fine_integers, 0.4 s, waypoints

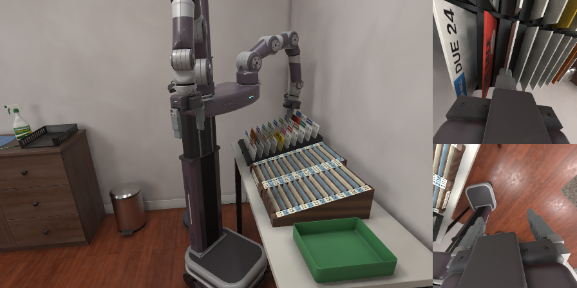R 214 -403 395, 0 0 -100, 0 -100 0, 94. L 120 551 175, -13 -13 -98, -71 -68 18, 2. Base. Camera 831 -977 671, -61 70 -37, 77 64 -5
21388,-40349,39464,31383,-7,44,9400,12048,55059,17452,27330,-11695,-1016,190,0,0,0

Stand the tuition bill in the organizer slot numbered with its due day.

21396,-40343,39466,31414,0,-17,9400,12616,55606,21514,27360,-11581,-1037,0,60,-9,-11
